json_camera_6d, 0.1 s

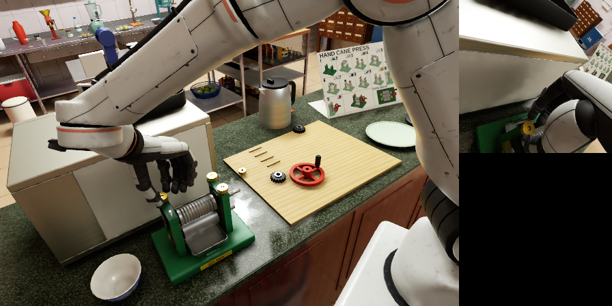R -157 95 665, 13 83 54, 29 -55 79, 28, tips 21 41 177, 30 90 178, 6 90 177, -18 92 173, -40 94 155. Base. Camera 626, -9 -82 -56
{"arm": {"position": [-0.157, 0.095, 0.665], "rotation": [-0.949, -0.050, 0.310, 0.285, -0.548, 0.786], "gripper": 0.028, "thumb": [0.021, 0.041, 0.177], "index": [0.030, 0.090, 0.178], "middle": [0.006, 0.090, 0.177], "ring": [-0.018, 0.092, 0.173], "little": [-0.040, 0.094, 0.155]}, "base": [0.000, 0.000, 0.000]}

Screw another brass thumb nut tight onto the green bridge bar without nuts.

{"arm": {"position": [-0.165, 0.096, 0.664], "rotation": [-0.982, 0.027, 0.185, 0.140, -0.551, 0.823], "gripper": 0.024, "thumb": [0.024, 0.045, 0.176], "index": [0.030, 0.091, 0.178], "middle": [0.006, 0.090, 0.178], "ring": [-0.018, 0.092, 0.172], "little": [-0.040, 0.094, 0.155]}, "base": [0.000, 0.000, 0.000]}
